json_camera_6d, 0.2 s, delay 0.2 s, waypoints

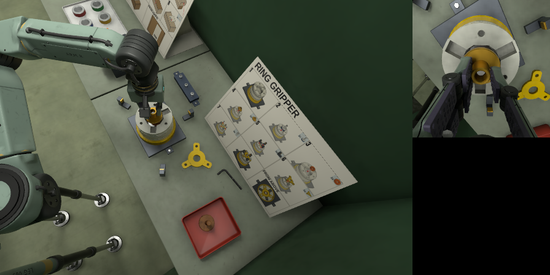R -164 -83 672, -11 35 93, 99 0 11, 22. Base. Camera 760, 11 -35 -93
{"arm": {"position": [-0.164, -0.083, 0.672], "rotation": [-0.042, -0.936, 0.349, 0.994, -0.002, 0.113], "gripper": 0.022}, "base": [0.000, 0.000, 0.000]}

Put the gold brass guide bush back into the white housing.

{"arm": {"position": [-0.166, -0.079, 0.681], "rotation": [-0.042, -0.937, 0.348, 0.994, -0.003, 0.113], "gripper": 0.000}, "base": [0.000, 0.000, -0.001]}
